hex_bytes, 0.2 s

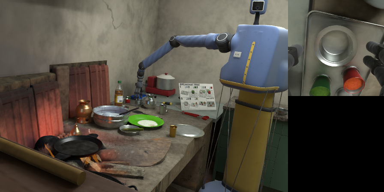R 0 672 2741, 0 100 -5, -33 -5 -94, 117, tips 0 -73 176, 15 66 178, -15 66 178. Base. Camera 748, 2 23 97, 100 -8 0

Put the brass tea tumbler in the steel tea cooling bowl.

80981C5BC8008008006C2800886806800796801800795800800800800
